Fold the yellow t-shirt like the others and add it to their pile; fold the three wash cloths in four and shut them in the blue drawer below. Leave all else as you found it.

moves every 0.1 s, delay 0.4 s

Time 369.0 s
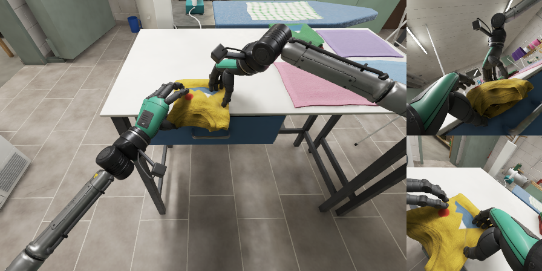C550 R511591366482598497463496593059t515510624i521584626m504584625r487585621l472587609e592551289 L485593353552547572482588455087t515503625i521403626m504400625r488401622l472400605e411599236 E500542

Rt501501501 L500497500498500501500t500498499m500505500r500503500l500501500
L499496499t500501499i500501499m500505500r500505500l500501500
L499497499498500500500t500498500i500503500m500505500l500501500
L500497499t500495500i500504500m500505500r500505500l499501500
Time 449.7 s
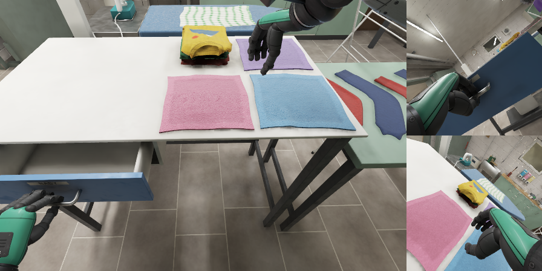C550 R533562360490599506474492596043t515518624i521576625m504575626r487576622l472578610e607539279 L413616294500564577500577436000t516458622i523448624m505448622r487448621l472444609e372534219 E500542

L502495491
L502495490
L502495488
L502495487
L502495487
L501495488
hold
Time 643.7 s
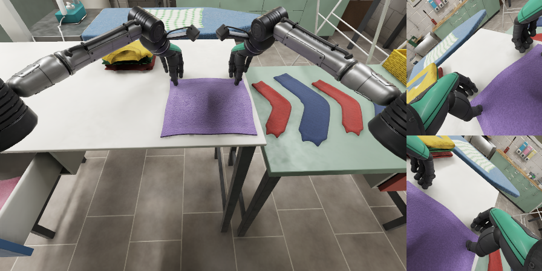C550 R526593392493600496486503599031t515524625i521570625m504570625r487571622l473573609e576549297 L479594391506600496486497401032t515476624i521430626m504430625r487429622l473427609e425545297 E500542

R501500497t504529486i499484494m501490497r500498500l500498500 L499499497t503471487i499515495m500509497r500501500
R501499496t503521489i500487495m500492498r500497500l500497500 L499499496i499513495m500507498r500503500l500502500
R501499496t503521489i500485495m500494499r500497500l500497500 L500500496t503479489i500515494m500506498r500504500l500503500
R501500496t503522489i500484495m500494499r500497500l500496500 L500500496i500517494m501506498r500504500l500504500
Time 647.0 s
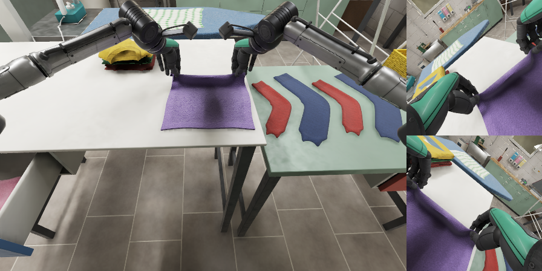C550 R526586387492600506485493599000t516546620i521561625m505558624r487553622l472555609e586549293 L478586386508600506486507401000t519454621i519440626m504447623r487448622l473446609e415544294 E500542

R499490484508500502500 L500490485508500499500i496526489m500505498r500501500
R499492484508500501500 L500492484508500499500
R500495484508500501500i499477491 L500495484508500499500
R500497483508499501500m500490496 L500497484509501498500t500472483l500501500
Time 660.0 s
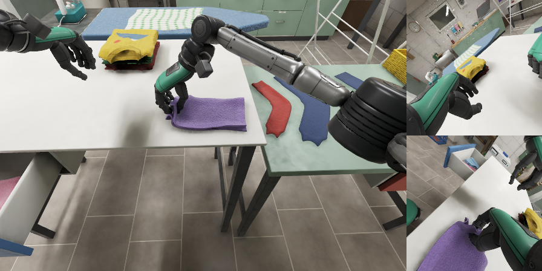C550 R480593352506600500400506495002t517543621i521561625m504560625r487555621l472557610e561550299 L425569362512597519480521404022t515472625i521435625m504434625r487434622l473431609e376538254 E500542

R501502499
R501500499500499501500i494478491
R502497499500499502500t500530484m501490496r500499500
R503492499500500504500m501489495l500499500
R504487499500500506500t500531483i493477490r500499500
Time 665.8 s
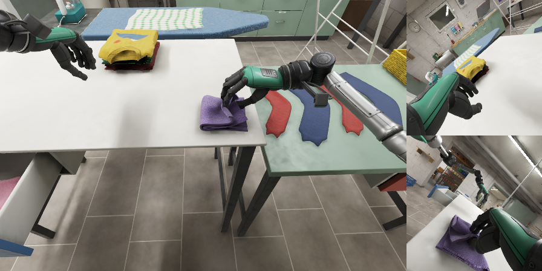C550 R518587351440580500420440500016t515531624i521561625m504562625r487562621l472563609e595571277 L425569363511597519480521404022t515472625i521435625m504434625r487434622l473431609e376538254 E500542

hold
R502500500500500499500i500501500
R504499500
R506499499
R508498499t500499500i500501500m500501499r500501500l500501500
R509498499500500499500
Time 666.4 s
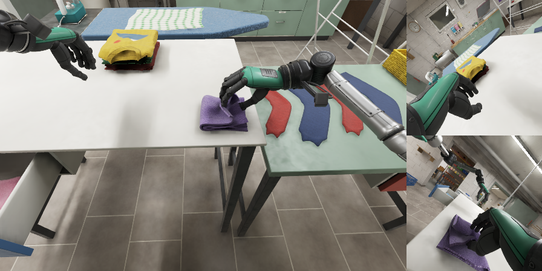C550 R518587351441581500419441500024t515527624i521566625m504567626r487567621l472569609e595570277 L425569363511597519480521404022t515472625i521435625m504434625r487434622l473431609e376538254 E500542

R510498499m500501500l500501500
R511497498500500498500
R511497498t500499500i500501500m500501500r500501500l500501500
R513496499500500498500
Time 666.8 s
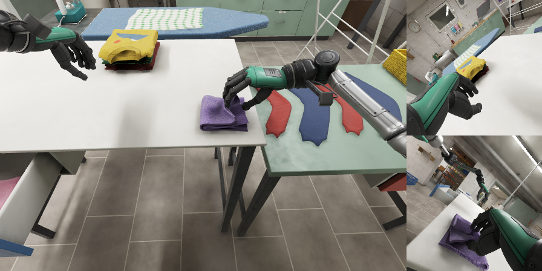C550 R521587351442581500419442500026t515526624i521567625m504567625r487568621l472570609e596570277 L425569363512597519480521404022t515472625i521435625m504434625r487434622l473431609e376538254 E500542

R514496499500500498500t500499500i500501500m500501500r500501500l500502500e508492499
R514495499500499497500t500499500l500501500
R512496499t500499500i500501500m500501500r500501500l500501500
R509497499500500498500
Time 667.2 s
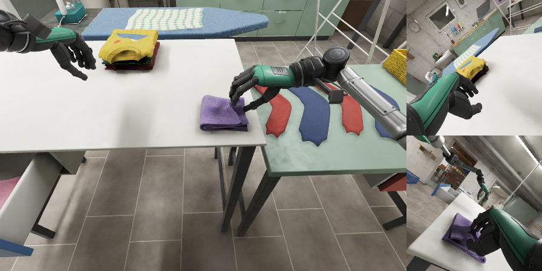C550 R525586350443582500418443500027t515526624i521568625m504568625r487569621l472570609e599569275 L425569363512597519480521404022t515472625i521435625m504434625r487434622l473431609e376538254 E500542

R506498499
R503498499
hold
hold
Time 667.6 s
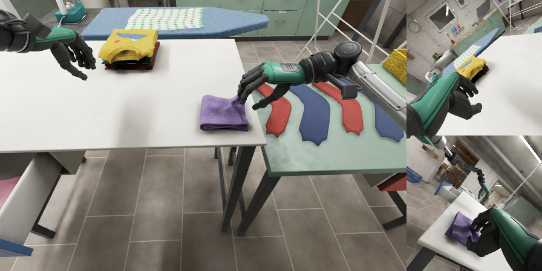C550 R531584350446584500416446499029t515525624i521569625m504569625r487570621l472572609e601566275 L425569362512597519480521404022t515472625i521435625m504434625r487434622l473431609e376538254 E500542

R500500500
Rt500497500i500503500m500503500r500503500l500503500
R499499500500500498500
R497498500500500496500
R493497501500500493500t500496500i500504500m500504500r500504500l500504500
R490497501500500491500i500502500m500503500r500502500l500503500
R489496500500500489500t500494500i500505500m500505500r500505500l500505500
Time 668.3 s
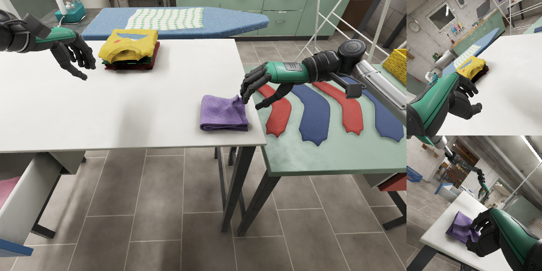C550 R532584349447585500415447500031t515524624i521570625m504570625r487571621l472573609e602565274 L425569362511597519480521404022t515472625i521435625m504434625r487434622l473431609e376538254 E500542

R488496500500500488500t501497500i500502500m500502500r500502500l500502500
R488496501500500488500t501494500i500505500m500505500r500506500l500505500
R489497501500500488500t500498500i500502500m500502500r500502500l500502500
R490499501500500489500t500494500i500506500m500506500r500506500l501505500
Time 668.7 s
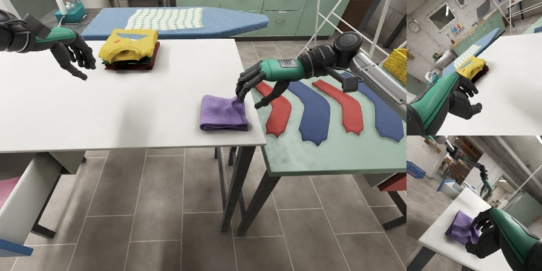C550 R530583350455589500411455500040t514520624i521575625m504575625r487575621l472577610e601563276 L425569362511597519480521404022t515472625i521435625m504434625r487434622l473431609e376538254 E500542

R490501501501500489500t500498500i500502500m500502500r500502500l500502500
R490502501501500490500t500494500i500506500m500506500r500506500l501504500
R491502501500500490500t500498500i500502500m500502500r500502500l500502500
R493503501500500492500t500493500i500507500m500506500r500506500l500506499
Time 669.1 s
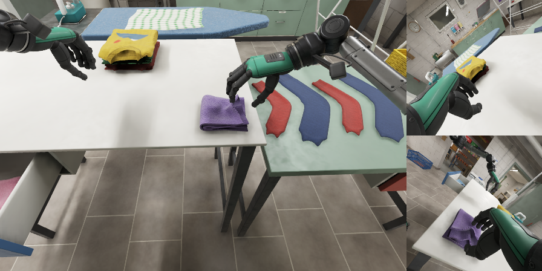C550 R526582350471596499404471500050t515514624i521579625m504579625r487580621l472582610e599559281 L425569362511597519480521404022t515472625i521435625m504434625r487434622l473431609e376538254 E500542

R495504501500500493500t500498500i500502500m500502500r500502500l500502500
R498507500t500493500i500506500m500507500r500506500l500506498
R500509500500500498500t500498500i500502500m500502500r500502500l500502499
R503511500t500493500i500507500m500507500r500507500l500506498
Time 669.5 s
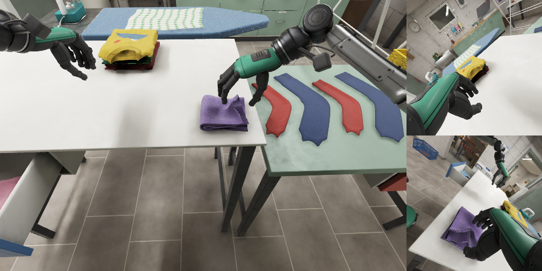C550 R522583351485599500401485500060t515509624i521584625m504584625r487585622l473586610e596556285 L425569362511597519480521404022t515472625i521435625m504434625r487434622l473431609e376538254 E500542

R505509500500500499500t500498500i500502500m501502500r501503500l500503499
R506507499t500495500i500504500m501505500r501505500l499506498
R507504499m500503500
R509502500t500497500i500503500m500503500r500503500l500503499
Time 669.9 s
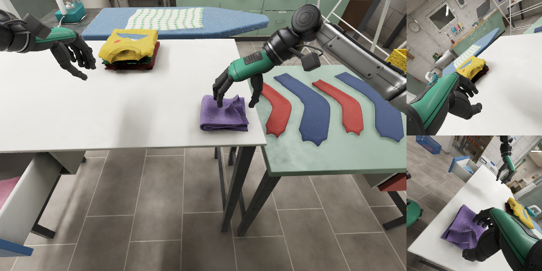C550 R521586351492600500400492500071t515504624i521590625m503590625r487590622l473591609e594556286 L425569362512597519480521404022t515472625i521435625m504434625r487434622l473431609e376538254 E500542

R511501500500500501500t500498500i500503500m500502500r500502500l500503499e507498496
R512502500500500502500t500498500m500502500e508498495
R511501500t500498500i500502500m500502500r500502500l500502499
R510502500500500502500
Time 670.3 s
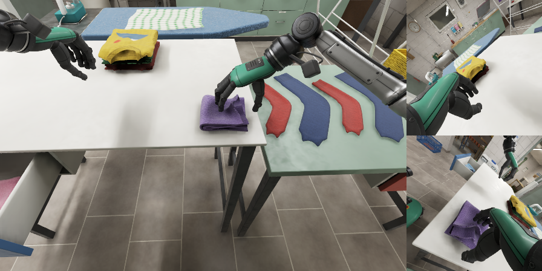C550 R524589351493600500400493500081t515499624i521594626m504595625r488595622l472595607e595557285 L425569362512597519480521404022t515472625i521435625m504434625r487434622l473431609e376538254 E500542

R509502500
R508503500500500502500
R506503500500500502500
R505504499500500503500
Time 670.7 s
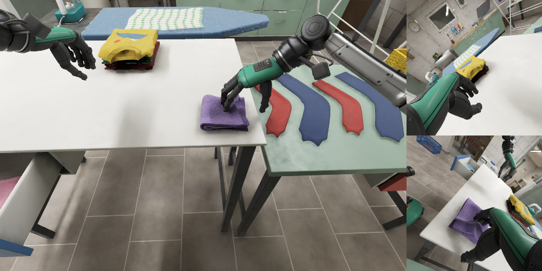C550 R528590351491600500400491500087t515496624i521598625m504598625r488598622l472597606e597556283 L425569362511597519480521404022t515472625i521435625m504434625r487434622l473431609e376538254 E500542

R504504499
R503503500500500501500
R501501500
hold
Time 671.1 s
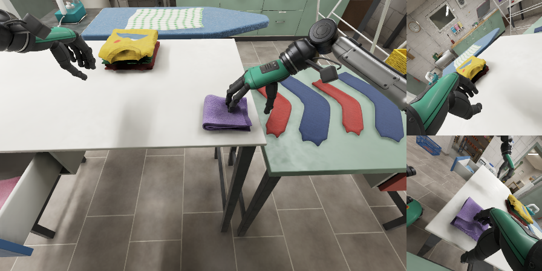C550 R531591351488599500401488499088t515495624i521598625m504598625r488598622l473598606e599557282 L425569362512597519480521404022t515472625i521435625m504434625r487434622l473431609e376538254 E500542

Ri500499500
Rt500501500r500498500l499500500
R501501500500500501500i500498500m500499500r500499500l500501500
R503501500500500502500i500499500r500499500l500501500
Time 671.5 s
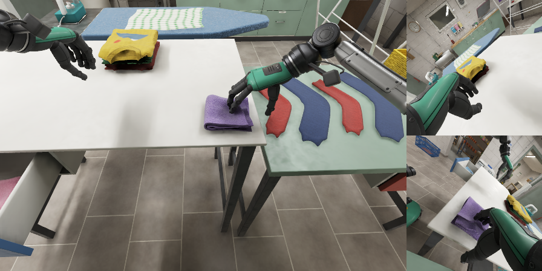C550 R532592351486599500401486500088t515495624i521599625m504599625r488599622l473598606e600558281 L425569362512597519480521404022t515472625i521435625m504434625r487434622l473431609e376538254 E500542

R506502500500500503500i500498500m500498500
R508502500500500505500t500501500i500498500
R510503500500500507500i500497500m500497500
R512504500500500508500m500499500r500498500l499500500
R514504500500500509500m500498500r500499500l500501500
R514504500500500509500i500498501m500498500l500501500
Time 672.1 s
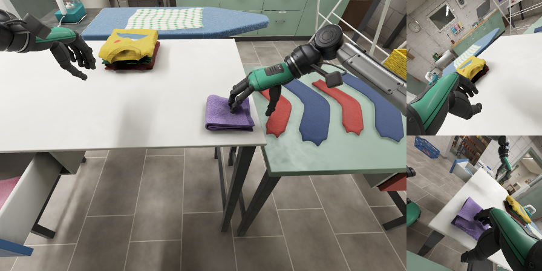C550 R533592351483599500401483500087t515496624i521598625m504598625r488598622l473597606e600559280 L425569362512597519480521404022t515472625i521435625m504434625r487434622l473431609e376538254 E500542

R514504500500500509500m500497500
R514505500500500509500m500499500r500498500l500499500
R513504500500500509500t500505500i500496500m500498500r500493500l500495502
R512504500500500509500t500502500i500499500r500499500l499501500
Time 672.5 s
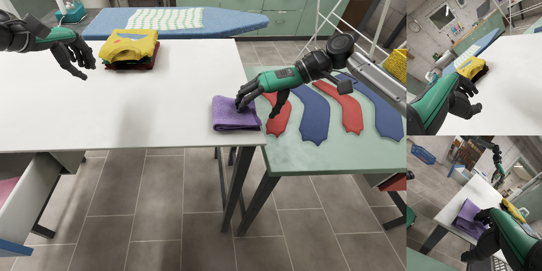C550 R537594351472596500404472500084t515497624i521596625m504597625r488597622l472596607e602561277 L425569362512597519480521404022t515472625i521435625m504434625r487434622l473431609e376538254 E500542

R511504500499500508500t500505500i500498500m500497500r500496500l499499500
R509503500499500506500t500499500i500499500m500499500r500502500l499504499
R506502500500500504500i500499500l500503499
R504501500m500499501
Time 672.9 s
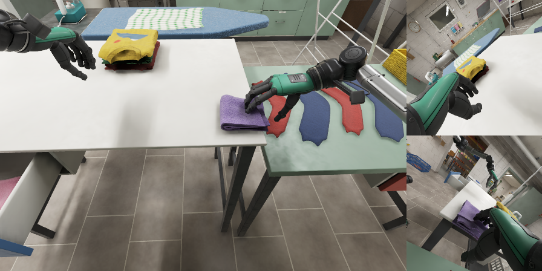C550 R543595351459591500409459499082t515499624i521595626m504596625r488594622l473593608e603564274 L425569362512597519480521404022t515472625i521435625m504434625r487434622l473431609e376538254 E500542

R502501500500500501500i500499500
Rm500498500
hold
hold
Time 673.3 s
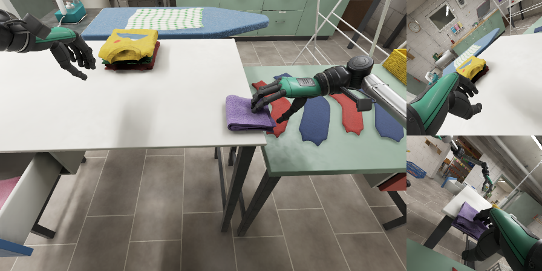C550 R546596351451587500413451500079t515500625i521595625m504595625r488594622l472593608e603566273 L425569362512597519480521404022t515472625i521435625m504434625r487434622l473431609e376538254 E500542

hold
R500500500500500502500t500502500i500496500m500496500r500498500l500498501
R500501500500500504500t500506501i500496501m500498500r500494500l500495502
R500502500500500507500t500501500i500497500m500498500r500498500l500498501
R500502500500500510500t500503500i500495500m500495500r500495500l500496501
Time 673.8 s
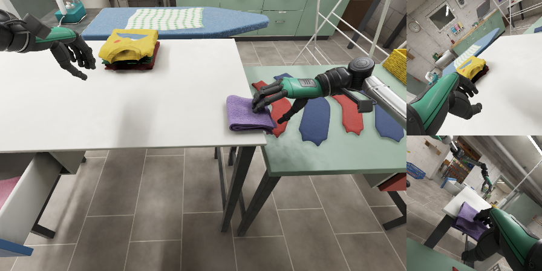C550 R546596351450586500414450500080t515500624i521595625m504595625r488595622l472595607e603566273 L425569362512597519480521404022t515472625i521435625m504434625r487434622l473431609e376538254 E500542

R500502500500500514500i500496500
R500503499500500515500t500503500i500495500m500495500r500495500l500496501e493509501
R499504500500500516500t500503500i500495500m500495500
R499504500500500516500t500503500i500495500m500495500r500496500l500496500
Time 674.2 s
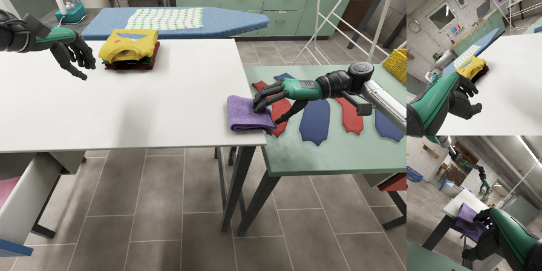C550 R546597351443582500418443500074t515503625i521592625m504593625r488591622l472592608e602568273 L425569362512597519480521404022t515472625i521435625m504434625r487434622l473431609e376538254 E500542

R498503500500500515500t500503500i500496500m500495500
R498502500500500513500t500503500i500495500m500495500r500495500l500496500
R498502500500500510500t500503500m500496500
R498502500499500507500t500506500i500495500m500495500r500495500l500495500
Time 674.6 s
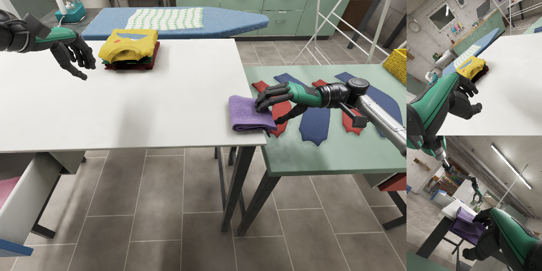C550 R545598351425566500434425500064t515507625i521585625m504585625r488585622l473586609e597573273 L425569362511597519480521404022t515472625i521435625m504434625r487434622l473431609e376538254 E500542

R499501500500500504500t500504500i500495500m500495500
R499500500500500502500t500505500i500495500m500495500r499495500l500496500
R499498500t500504500i500495500m500495500l500497500
R499498499500500501500t500504500i500495500m500495500r500495500l500495500
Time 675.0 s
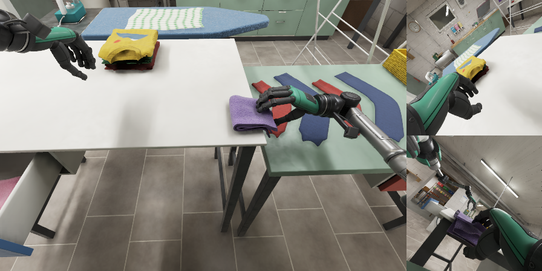C550 R544598351416554500446416500057t515510625i521581625m504581625r488581622l473583609e594575274 L425569362511597519480521404022t515472625i521435625m504434625r487434622l473431609e376538254 E500542

R499498499500500501500t500505500i500495500m500495500r500496500
R499497500t500505500i500494500m500494500r500495500l500495500
R498496500500500501500t500505500i500494500r500495500
R499496500t500506500i500494500m500494500r500495500l500495500
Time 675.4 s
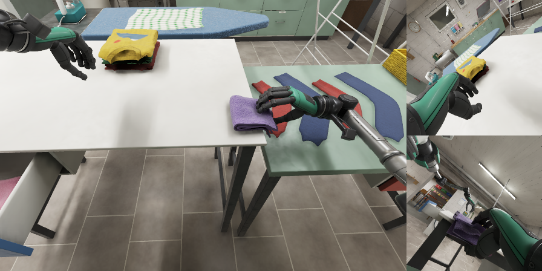C550 R544597351414552500448414500046t515515625i521576626m504576626r487576622l473577609e592576275 L425569362511597519480521404022t515472625i521435625m504434625r487434622l473431609e376538254 E500542

R499497500t500506500i500494500r500496500
R500496500t500506499i500493499m500494499r500494500l500495500
R500496500t500506499m500495499
R500497500t501510498i500494499m500497499r500494500l500494500
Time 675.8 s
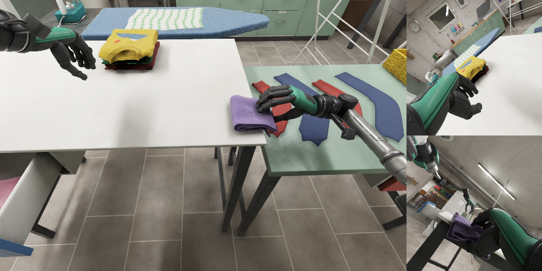C550 R543596351414550500450414500034t515521625i521571626m504570626r487570622l473572609e593576274 L425569362511597519480521404022t515472625i521435625m504434625r487434622l473431609e376538254 E500542

R500497500t502523493i499488497m500494498r500495500
Rt504535485i499481493m500490496l500496500
Rt504533484i499480492m500489496r500497500l500497500
Rt504531485i499480492r500496499
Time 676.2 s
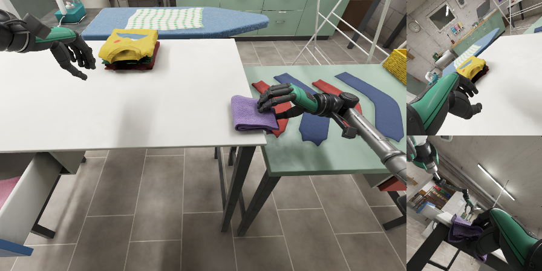C550 R543595351414550500450414500023t515527624i521565625m504565625r487564622l472566609e593576274 L425569362511597519480521404022t515472625i521435625m504434625r487434622l473431609e376538254 E500542

Rl500498500
Rt504531484i499479492m501489496r500496499l500498500
Rt505532484i500479492l500498500
Rm501489496r501496499
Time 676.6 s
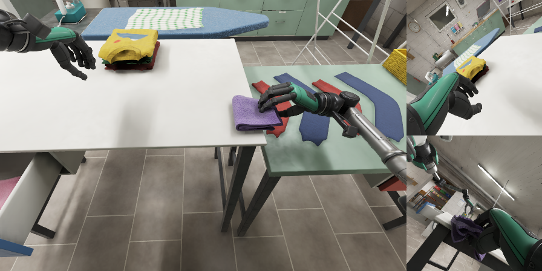C550 R543594351414550500450414500011t515536623i520562625m504562625r487561622l472560609e593576274 L425569362511597519480521404022t515472625i521435625m504434625r487434622l473431609e376538254 E500542

Rt505533484i500478492m500488496r501496499l500498500
hold
Rt505534483r500495499
Ri502477491m501488495l500499500
R499500500l500499500
Rt506535482m501487495r500495499l500499500
Rl500499500
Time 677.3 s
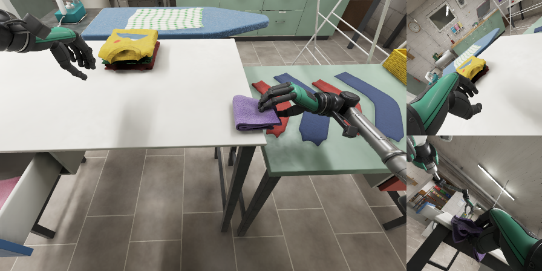C550 R543594351414550500450414499010t514536623i518561625m503561625r488559622l472557609e593576274 L425569362511597519480521404022t515472625i521435625m504434625r487434622l473431609e376538254 E500542

Rt505536482
Ri500477491r502492497l500499500
R499499500i500476490
R499497500m501487494l500499500
R499494500499500498500t504537481
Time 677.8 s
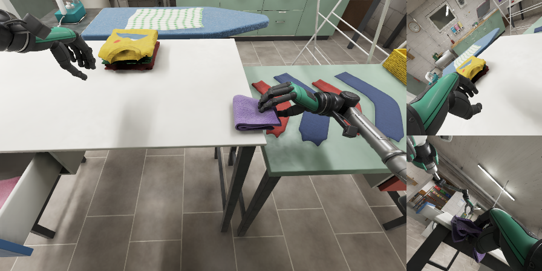C550 R543594351414550500450414499010t515535623i520561626m503560626r487557623l472556609e593576274 L425569362511597519480521404022t515472625i521435625m504434625r487434622l473431609e376538254 E500542

R498490500500500497500
R498487499500500496500
R498485499500500495500
R497485500500500494500
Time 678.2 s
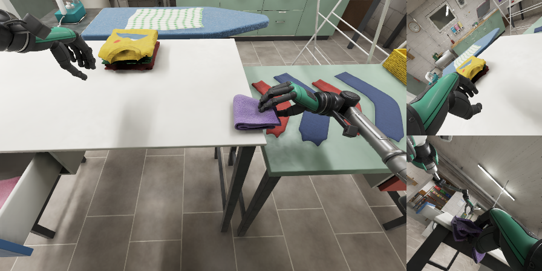C550 R543593351414551500449414500010t515535624i518560626m503559625r488554622l472554609e594576274 L425569362511597519480521404022t515472625i521435625m504434625r487434622l473431609e376538254 E500542

R494485499500500492500l500499500
R491486498500501490500t505538481
R487485498500501488500i502476490
R483484498500500487500m501488495
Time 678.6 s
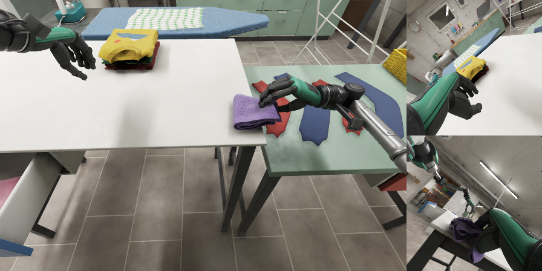C550 R542589351417556500444417500009t515535624i517560626m503558625r488553622l472554609e596575273 L425569362512597519480521404022t515472625i521435625m504434625r487434622l473431609e376538254 E500542

R481483498500500486500t505539480
R481484498500500486500l500499500
R482485498500500487500t503541479
R485488498500500489500t503542479i495479491m502489495
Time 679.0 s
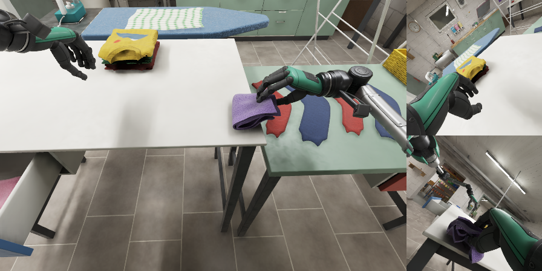C550 R539584350425567500433425500009t515534624i519559626m503558625r488552621l472553609e600571272 L425569362511597519480521404022t515472625i521435625m504434625r487434622l473431609e376538254 E500542

R489492498500500492500
R493495499500500495500i496478490
Rm500489495l501499500
hold
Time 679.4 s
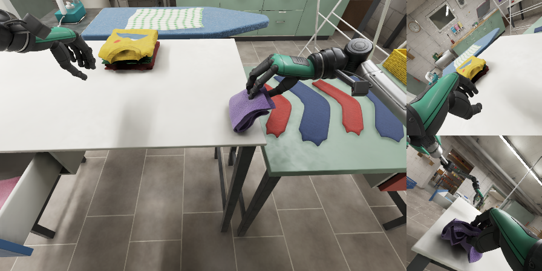C550 R531577349442581500419442500008t517533625i524556625m503556625r488551621l472552609e602565275 L425569362511597519480521404022t515472625i521435625m504434625r487434622l473431609e376538254 E500542

hold
hold
hold
hold
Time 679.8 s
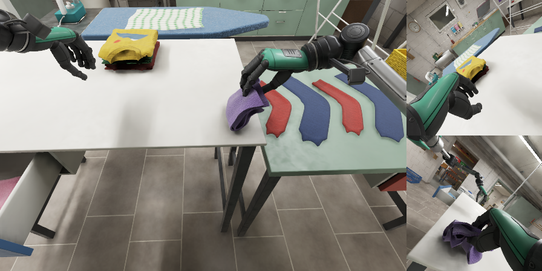C550 R528576349447585500415447500007t517534625i522556626m505556625r488551620l472552609e601564276 L425569362511597519480521404022t515472625i521435625m504434625r487434622l473431609e376538254 E500542

hold
hold
hold
hold
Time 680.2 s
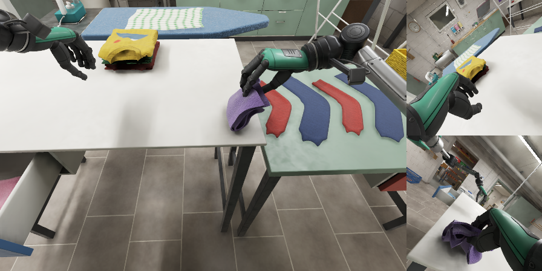C550 R528576349447585500415447500007t517534625i523556626m504556625r488551620l473551609e601564276 L425569362511597519480521404022t515472625i521435625m504434625r487434622l473431609e376538254 E500542

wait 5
R498498501500500499500
R495497502
R491495503500500499500e497495506
R488494505
R484492507500500499500
R481491508500500498500
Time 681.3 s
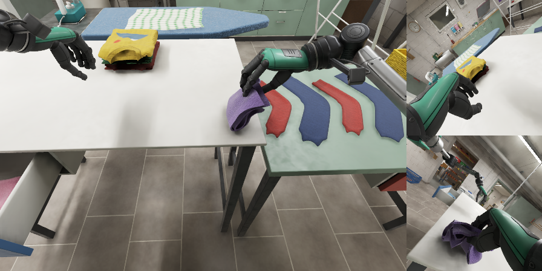C550 R528576349447585500415447500007t517534625i523556626m504556625r488551620l473551609e601564276 L425569362511597519480521404022t515472625i521435625m504434625r487434622l473431609e376538254 E500542

R479490509
R478489509501501498500
R478489509501501498500t504541479
R478489509500500498500
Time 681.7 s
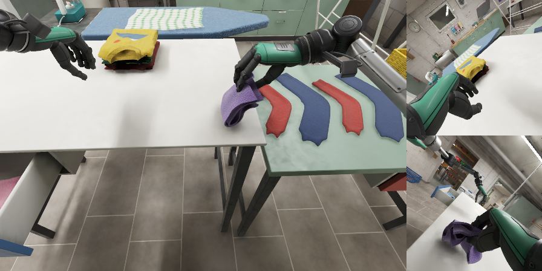C550 R523573351448585499415448500007t517534625i523556626m504556625r488550620l473551609e599562280 L425569362511597519480521404022t515472625i521435625m504434625r487434622l473431609e376538254 E500542

R479490509500500498500
R480490509
R483491508500500499500
R486493506500500499500
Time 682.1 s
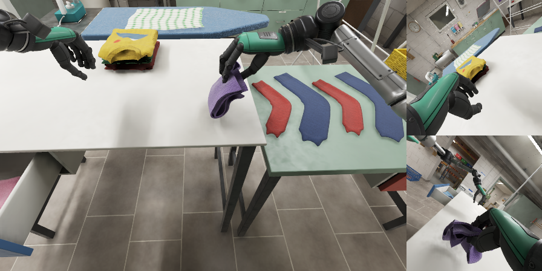C550 R515569355450587500413450500007t517534625i523556626m504556625r488550620l473551609e593560285 L425569362511597519480521404022t515472625i521435625m504434625r487434622l473431609e376538254 E500542

R490495504
R493497503
Re499494502
R499498500500500499500
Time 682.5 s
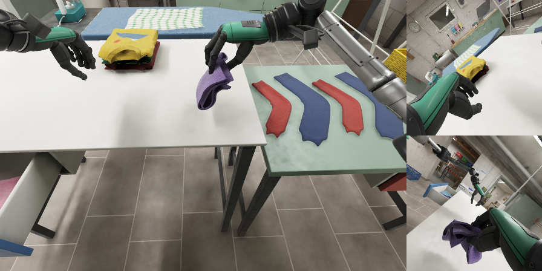C550 R506565359452588499412452500007t517534625i523556626m504556625r488550620l473551609e586557290 L425569362511597519480521404022t515472625i521435625m504434625r487434622l473431609e376538254 E500542

hold
hold
hold
hold
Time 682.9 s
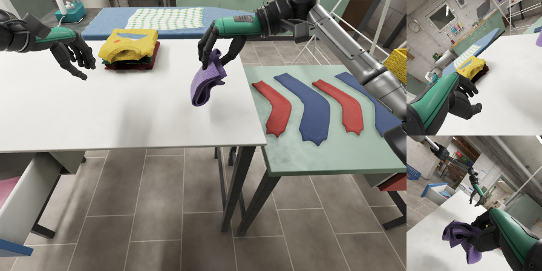C550 R503564360452588499412452500007t517534625i523556626m504556625r488550620l473551609e583555292 L425569362511597519480521404022t515472625i521435625m504434625r487434622l473431609e376538254 E500542

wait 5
B499502500
B499507500
B498512500
B497516500
B495520501
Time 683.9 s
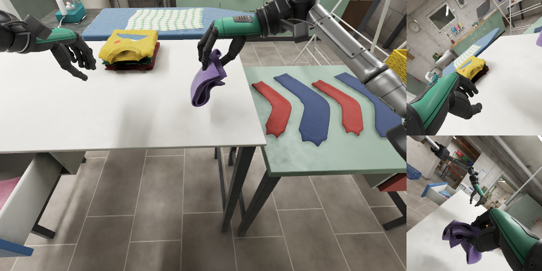C550 R503564360453588500412453500007t517534625i523556626m504556625r488550620l473551609e583554292 L425570363511597519480521404022t515472625i521435625m504434625r487434622l473431609e376538254 E500542

B494525501
B493530501
B493533500
B492537500
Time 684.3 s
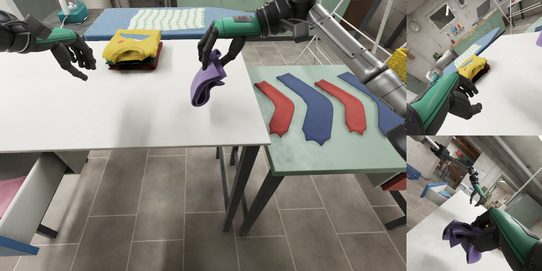C550 R503564360453588500412453500007t517534625i523556626m504556625r488550620l473551609e583554292 L425570363511597519480521404022t515472625i521435625m504434625r487434622l473431609e376538254 E500542

R499500500 B491541501
B490544501
B490547501
B489550501
